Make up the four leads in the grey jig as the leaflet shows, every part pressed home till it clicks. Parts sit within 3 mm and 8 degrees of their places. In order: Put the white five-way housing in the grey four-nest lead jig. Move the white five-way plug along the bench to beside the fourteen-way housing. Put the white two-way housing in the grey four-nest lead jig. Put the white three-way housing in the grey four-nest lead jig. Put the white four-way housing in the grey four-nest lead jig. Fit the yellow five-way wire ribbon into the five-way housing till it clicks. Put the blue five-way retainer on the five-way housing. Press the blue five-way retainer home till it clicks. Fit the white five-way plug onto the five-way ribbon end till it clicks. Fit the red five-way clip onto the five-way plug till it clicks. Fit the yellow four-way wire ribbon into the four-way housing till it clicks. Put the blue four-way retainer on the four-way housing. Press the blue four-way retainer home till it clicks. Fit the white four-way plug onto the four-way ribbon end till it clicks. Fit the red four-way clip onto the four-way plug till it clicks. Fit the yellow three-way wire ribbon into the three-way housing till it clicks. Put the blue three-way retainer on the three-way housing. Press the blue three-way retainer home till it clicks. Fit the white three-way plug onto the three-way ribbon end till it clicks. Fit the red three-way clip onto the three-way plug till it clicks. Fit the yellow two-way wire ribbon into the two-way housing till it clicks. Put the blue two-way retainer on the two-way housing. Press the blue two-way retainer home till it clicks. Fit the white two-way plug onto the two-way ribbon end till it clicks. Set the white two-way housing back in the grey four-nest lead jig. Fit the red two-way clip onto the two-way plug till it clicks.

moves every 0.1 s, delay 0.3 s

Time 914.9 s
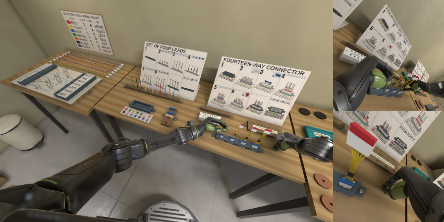C549 R633650325500600501542499591000t515538625i523549625m506555626r490541560l479540555e631556240 L569634343596505472472502404000t516460624i524446625m506448624r490457558l479459552e457607296 E506549

R499499499500483500500e500498503
R498499499500484500500e500500503
R498500498500488500500
R498499499500491500500
R498499499500495500500
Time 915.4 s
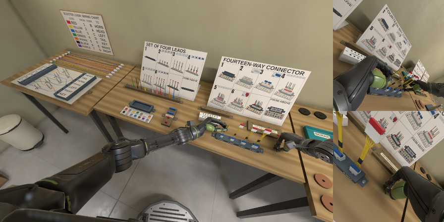C549 R633650324500600501510499599000t514538625i523549625m506555626r490541560l479540555e631555240 L569634343596505472472502404000t516460624i524446625m506448624r490457558l479459552e457607297 E506549

R498499499500498500500
hold
hold
hold
hold
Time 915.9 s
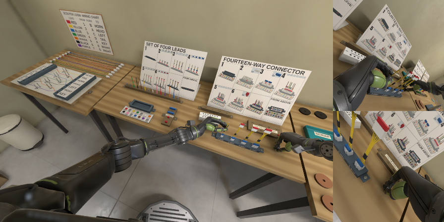C548 R633648326500600501499499600000t514538625i523549625m506555625r490541560l479540555e631552242 L568632345596505472472502404000t516460624i524446625m506448624r490457558l479459552e456605298 E506549

hold
R497499498
hold
hold
hold
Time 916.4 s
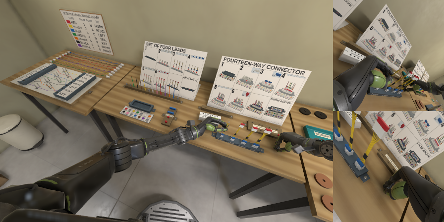C548 R633648326500600501499499600000t514538625i523549625m506555625r490541560l479540555e631552242 L568632345596505472472502404000t516460624i524446625m506448624r490457558l479459552e456605298 E506549

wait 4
Rt499506498m500496498
Rt500505498r499500501
Rt500505499m500497499l500500501
Rt500504499
Rt500503499i501504501m500498499r500500501
Rt500501499i500501500m500499499r501500500
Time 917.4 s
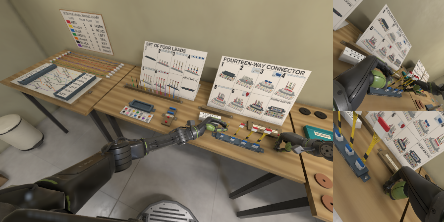C548 R632648326500600501499499600000t514538625i523549625m506555625r490541561l479540555e631552242 L568632345596505472472502404000t516460624i524446625m506448624r490457558l479459552e456605298 E506549

Rt500499500m500501500r500500499l500500499
Rt500497500i500504501m500503500r500500499
Rt500496500m500505500
Rt501490499i502518500m500510500r500500502l500500502
Rt501494500i501513500m500507500r500500503l501499503
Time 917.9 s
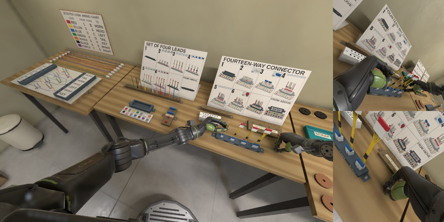C548 R632648326500600501499499600001t514535625i522547625m506556625r490541561l478540555e631552242 L568632345596505472472502404000t516460624i524446625m506448624r490457558l479459552e456605298 E506549

Rt500497500i501513500r500500504
Rt500501500i500505500r500500502l501499503
Rr500500502
hold
hold
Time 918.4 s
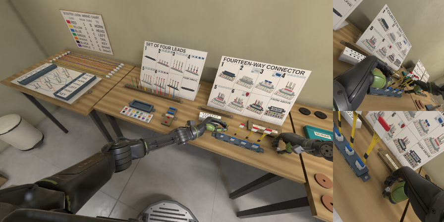C548 R632648326500600501499499600021t515528625i523563626m506565625r490540564l479539558e631552242 L568632345596505472472502404000t516460624i524446625m506448624r490457558l479459552e456605298 E506549

hold
R498491499500501500500
R499485499500503501500e501501490 Lt499494498e502498500
R500483499500508501500
R501486497500511502500
R502487499501512502500
R502490499500511502500
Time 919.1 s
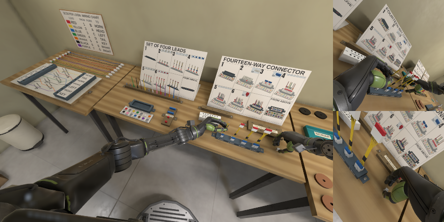C548 R632645326499600500502500600020t515529624i523564625m506565625r490540566l479539560e631552238 L568632345596505472472502404000t515460624i524446625m506448624r490457558l479459552e456605298 E506549

R500492499500508502500
R500493499500505501500
R500496499500503500500
hold
R498499499
